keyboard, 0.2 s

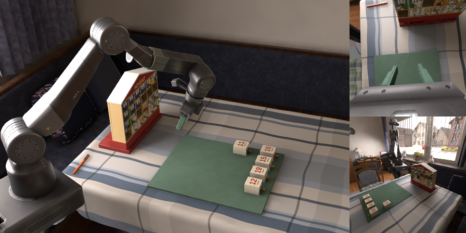R -14 947 1513, -35 92 16, 40 0 92, 55. Base. Camera 1134, -2 52 85, 100 5 0

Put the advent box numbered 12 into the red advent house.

> d37 f7 s29 k1 l3
